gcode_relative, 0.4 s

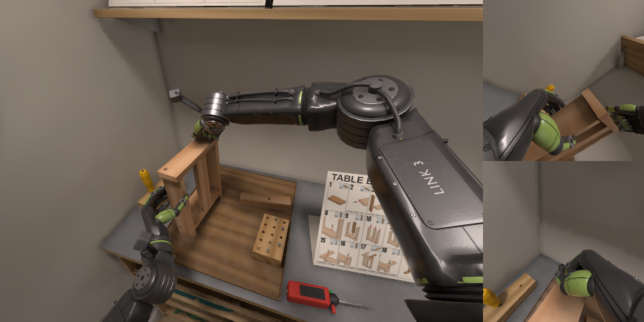R 667 -1 295, 19 41 -89, 94 -34 5, 0, tips 35 65 102, 20 42 63, 5 40 64, -10 38 59, -22 37 55. L 514 82 226, 80 -59 1, -59 -80 -1, 53, tips 15 -12 124, 22 -80 126, 4 -81 125, -13 -81 122, -27 -76 109. Base. Head -13 38. Camera 102 -19 637, 77 -17 -61, -22 -98 0

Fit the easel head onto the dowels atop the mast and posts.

T1 G91 G1 X8.7 Y-3.7 Z28.6 A-2.4 B-2.0 C0.5 S0.0
T2 G91 G1 X1.7 Y0.1 Z-1.4 A0.0 B0.0 C0.0 S38.7
